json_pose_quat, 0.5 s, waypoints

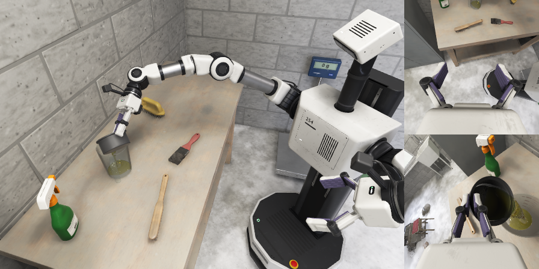R 825 -294 1141, 62 62 -48, 42 -78 -47, 8. L 552 275 1258, 33 -68 -65, -87 -49 7, 96. Camera 900 425 1693, -37 -66 -65, -87 49 0
{"right": {"position": [0.825, -0.294, 1.141], "rotation": [0.321, -0.854, -0.096, -0.397], "gripper": 0.008}, "left": {"position": [0.552, 0.275, 1.258], "rotation": [0.238, 0.792, -0.445, 0.344], "gripper": 0.096}}

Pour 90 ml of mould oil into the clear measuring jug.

{"right": {"position": [0.826, -0.300, 1.144], "rotation": [0.354, -0.842, -0.081, -0.399], "gripper": 0.000}, "left": {"rotation": [0.237, 0.791, -0.446, 0.345]}}
